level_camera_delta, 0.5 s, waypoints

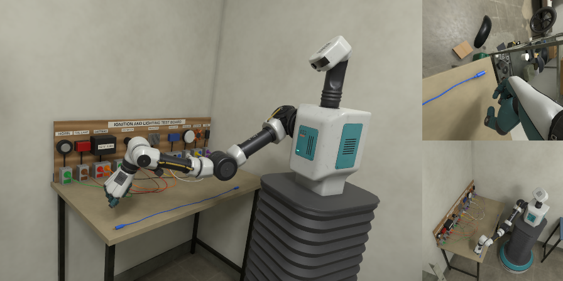R -283 476 924, -20 81 56, -38 46 -80, 10, tips 17 30 107, 18 64 108, 6 44 74, -10 40 66, -21 39 59. Base. Camera 555, 3 22 97, 99 -12 0

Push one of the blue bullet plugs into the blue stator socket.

R504505491485540493499t500500500i500500500m500500499r500500500l500500499 B500500500
